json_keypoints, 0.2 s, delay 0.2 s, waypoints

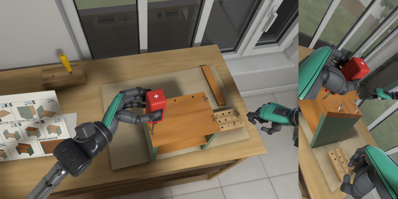R 571 -197 187, -1 0 -100, 60 80 0, 10, tips 17 29 106, 18 65 108, 7 43 74, -10 41 66, -21 39 59. L 495 186 422, 29 -93 -24, -96 -28 -5, 37, tips 20 -19 125, 21 -71 126, 4 -70 125, -13 -69 121, -28 -66 109. Base. Camera 245 174 880, 50 4 -87, 10 -100 1
{"right": {"points": [571.9, -197.7, 307.4, 561.9, -209.3, 187.5, 579.6, -185.6, 187.3], "thumb": [17.2, 29.3, 106.3], "index": [17.8, 64.8, 108.0], "middle": [6.6, 43.1, 74.2], "ring": [-9.7, 40.6, 65.6], "little": [-21.3, 38.5, 59.1]}, "left": {"points": [460.6, 296.9, 450.6, 467.7, 177.6, 420.2, 522.1, 193.7, 422.9], "thumb": [19.9, -18.8, 124.8], "index": [21.0, -71.1, 125.6], "middle": [4.3, -70.1, 125.2], "ring": [-12.6, -68.9, 121.2], "little": [-27.8, -65.5, 109.2]}, "base": [0.0, 0.0, 0.000]}

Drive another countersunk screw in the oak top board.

{"right": {"points": [571.9, -197.5, 307.6, 561.8, -209.3, 187.7, 579.6, -185.5, 187.5], "thumb": [17.2, 28.8, 106.4], "index": [18.0, 64.4, 107.9], "middle": [6.6, 43.1, 74.4], "ring": [-9.8, 40.2, 64.9], "little": [-20.7, 38.6, 58.2]}, "left": {"points": [460.0, 296.8, 444.4, 475.1, 179.6, 414.6, 515.1, 191.8, 416.3], "thumb": [19.9, -44.8, 118.7], "index": [20.0, -57.6, 122.6], "middle": [4.7, -62.6, 123.2], "ring": [-12.1, -68.7, 121.2], "little": [-27.2, -64.8, 109.1]}, "base": [-0.3, 0.0, 0.000]}
